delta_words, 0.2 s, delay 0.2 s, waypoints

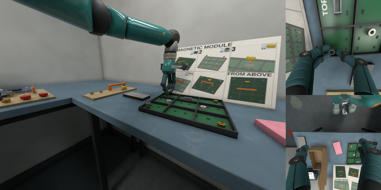R 232 -144 -9, 0 100 0, -84 0 54, 126, tips 0 -75 146, 12 74 147, -12 74 147. L 125 110 472, 0 100 0, -65 0 -76, 13, tips 0 15 145, 12 -16 146, -12 -15 146. Base. Head 33 16. Camera 941, 0 27 96, 100 0 0

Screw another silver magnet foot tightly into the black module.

R right 0 L up 1 open 8t500504501i500497500m500495501 B500500500 E499500
